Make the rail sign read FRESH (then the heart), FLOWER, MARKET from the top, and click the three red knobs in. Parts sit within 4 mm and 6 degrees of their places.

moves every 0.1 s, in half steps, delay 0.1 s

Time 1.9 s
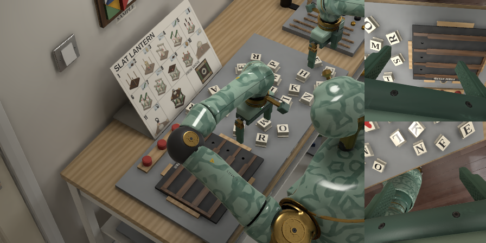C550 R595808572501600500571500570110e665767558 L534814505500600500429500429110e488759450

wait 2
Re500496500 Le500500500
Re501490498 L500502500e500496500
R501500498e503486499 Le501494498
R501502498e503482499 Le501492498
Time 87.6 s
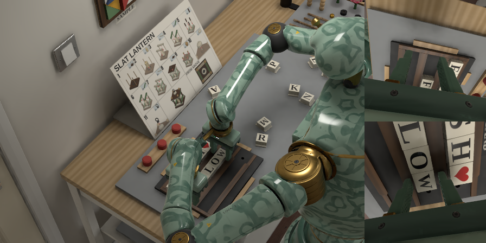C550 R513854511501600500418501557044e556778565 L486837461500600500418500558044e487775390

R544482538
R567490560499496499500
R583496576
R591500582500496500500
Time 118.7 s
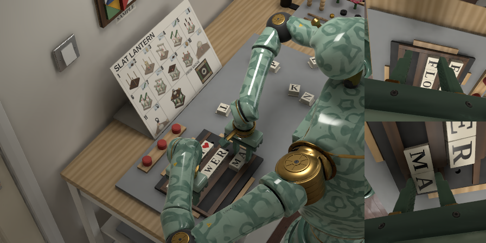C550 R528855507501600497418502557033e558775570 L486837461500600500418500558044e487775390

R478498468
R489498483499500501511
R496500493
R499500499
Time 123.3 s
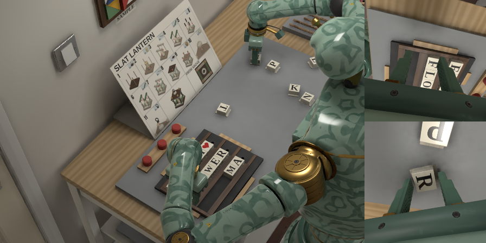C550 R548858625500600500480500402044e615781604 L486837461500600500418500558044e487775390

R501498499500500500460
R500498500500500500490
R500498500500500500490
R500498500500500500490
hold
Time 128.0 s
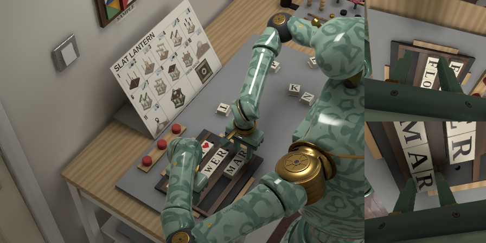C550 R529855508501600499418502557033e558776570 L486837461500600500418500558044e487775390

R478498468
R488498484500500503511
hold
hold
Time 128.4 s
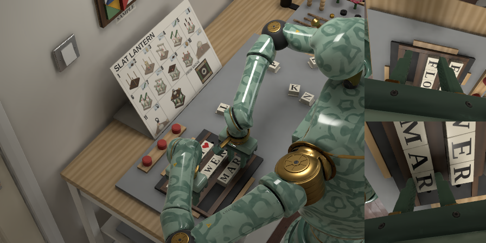C550 R525855502501600499418501557043e556776565 L486837461500600500418500558044e487775390

R501500499
hold
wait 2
R500484500
R503472503500502500500
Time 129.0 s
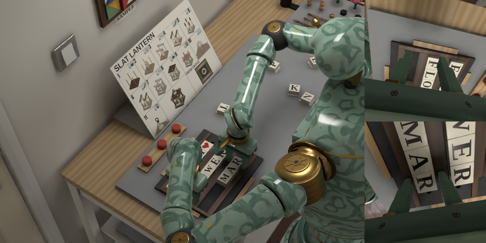C550 R525855502500600499418501557044e556776565 L486837461500600500418500558044e487775390

R516474523500512500500
R534482548500522500500
R553490574500532500500
R565496593500540500500
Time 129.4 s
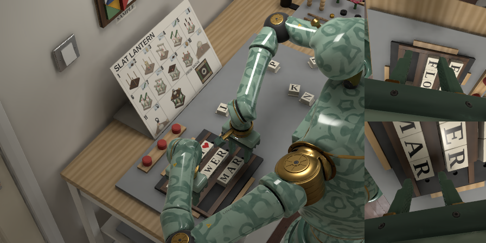C550 R530850510500600499425501567044e562770575 L486837461500600500418500558044e487775390

R570500601500542497500
R572500603500544497500
R572500600501544499500
R572500600501544499500
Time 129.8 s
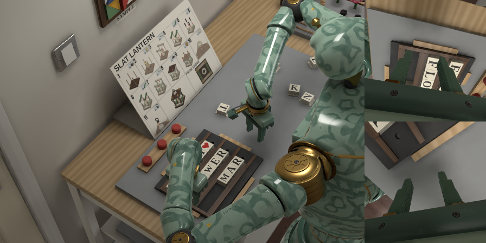C550 R542849529500600498447501585044e575767589 L486837461500600500418500558044e487775389

R573500601500544500500
R573500601500544500500
R573500601501544499500
R570500601501544499500
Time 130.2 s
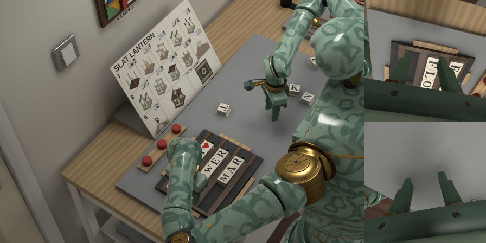C550 R558849551499600499477501597044e602765603 L486837461500600500418500558044e487775389

R570500601501544499500
R570502598501544499500
R561510585501538499500
R549516569501530499500
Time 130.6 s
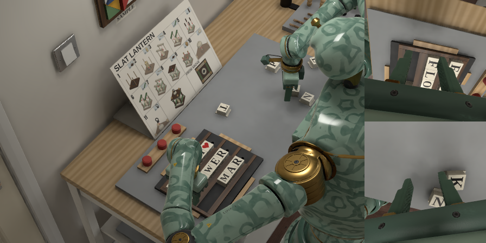C550 R574850575499600499514501599044e637766605 L486837461500600500418500558044e487775389

R531516545501518499500
R516510523501510499500
R507504510
hold
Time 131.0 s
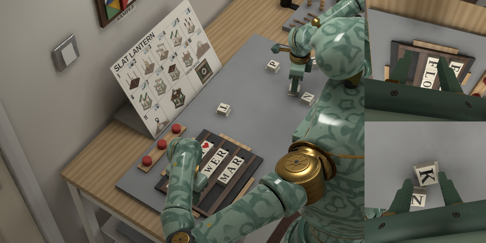C550 R580852583500600500526500597044e643767603 L486837461500600500418500558044e487775389

hold
hold
R500512500
R501524501
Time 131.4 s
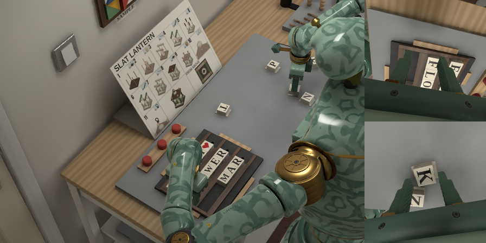C550 R580853584500600500526500597044e643767603 L486837461500600500418500558044e487775390

R501524501500498500500
R500516500
hold
hold
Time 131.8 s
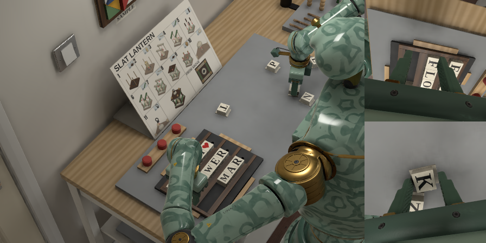C550 R580858584500600500525500597044e641768604 L486837461500600500418500558044e487775390

hold
R501500499500500500460
R501500499500500500460
R500500500500500500467
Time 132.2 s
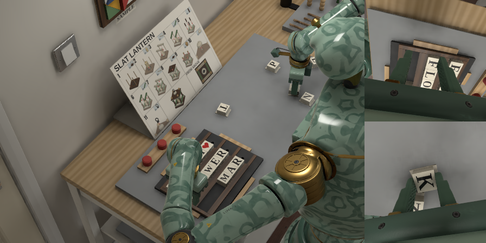C550 R580858584500600500525500597033e641768604 L486837461500600500418500558044e487775390

hold
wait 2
R501478499
R500460497
R493456487500494500500
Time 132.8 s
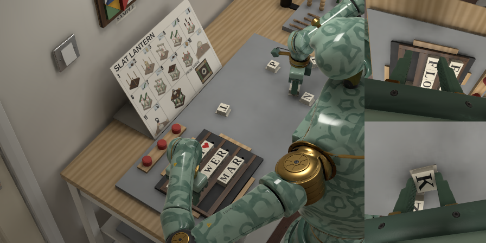C550 R580856584500600500525500597033e642768604 L486837461500600500418500558044e487775390

R481464471501486499500
R465478451501476499500
R453490432500466500500
R445496418499460499500e391492509
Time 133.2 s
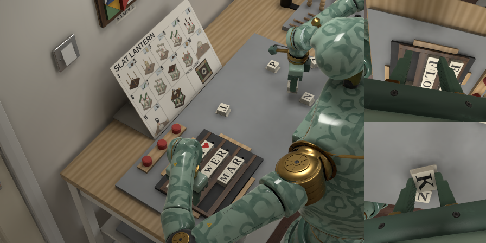C550 R576848578500600501515499599033e637766605 L486837461500600500418500558044e487775390

R439498412499456499500e378492502
R436500409499456501500e374498489
R438500407499456501500
R439500409499456501500
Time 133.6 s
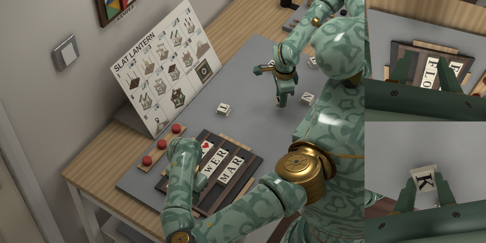C550 R561848556501600500479500598033e605764603 L486837461500600500418500558044e487775390

R438498410497454500500
R436498409497454500500
R436500409500456500500
R436500409499456501500
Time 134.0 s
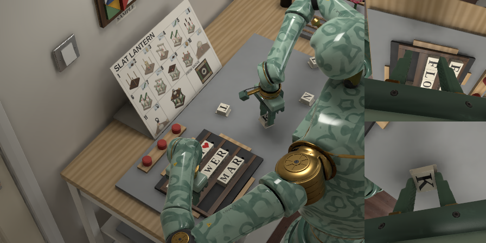C550 R550848539501600500451501587033e586765596 L486837461500600500418500558044e487775390

R438500410499456501500
R446500419499460501500
R453500432499466501500
R467512454499478501500
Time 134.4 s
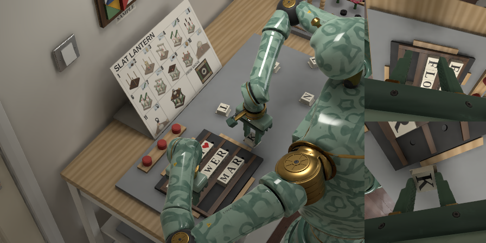C550 R537848519501600500426501567033e567768581 L486837461500600500418500558044e487775390

R481524474499488501500
R490522490499494501500
R497512497
R500504500
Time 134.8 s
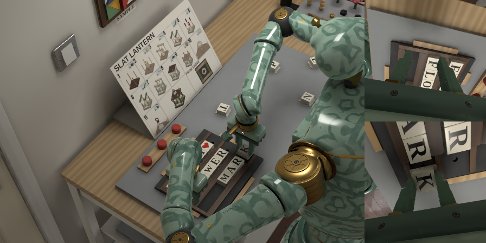C550 R532852512501600499418501558033e562772575 L486837461500600500418500558044e487775390

hold
hold
R501506501
R501512501499498501500
R500512500
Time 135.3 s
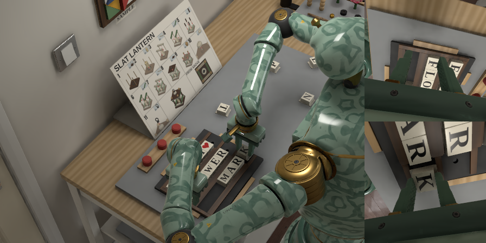C550 R532853512501600499418501558033e562773575 L486837461500600500418500558044e487775390

R500508497
R491502484
R481500471
R473500460
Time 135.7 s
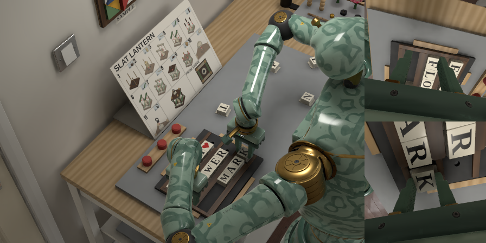C550 R530855510500600498418501557033e560775572 L486837461500600500418500558044e487775390

R470500457
R478500468
R489500483499500501511
R496500493
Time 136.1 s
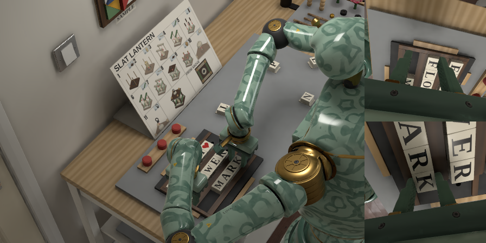C550 R525855503501600498418502557033e556775566 L486837461500600500418500558044e487775390

hold
R500498500
hold
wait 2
R501484501
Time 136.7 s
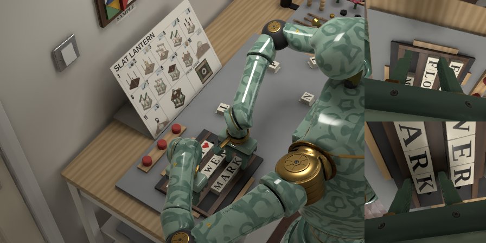C550 R525855502500600497418502557044e556776565 L486837461500600500418500558044e487775390

R504472504500502500500
R516472523500514500500
R535480546500528500500
R553490574500542500500
